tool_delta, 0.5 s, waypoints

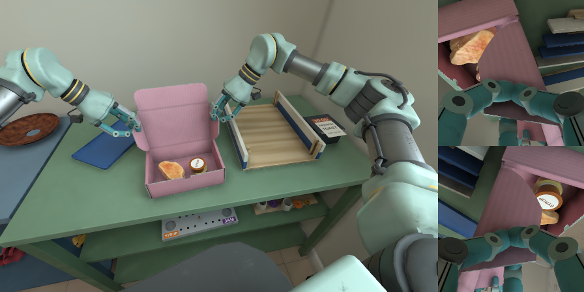R -5 348 515, -55 83 -5, -1 -7 -100, 2, tips 0 -8 146, 7 0 146, -9 7 148. L -257 347 451, 51 83 23, -50 7 87, 1, tips 0 7 146, 7 0 145, -8 -8 148. Base. Head -25 43. Camera 544, 0 68 73, 100 0 0

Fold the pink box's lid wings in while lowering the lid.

R498524515503494542511t500516490i478492485m524484481 L497476522498494459510t500485491i480507486m523517481 B500500501
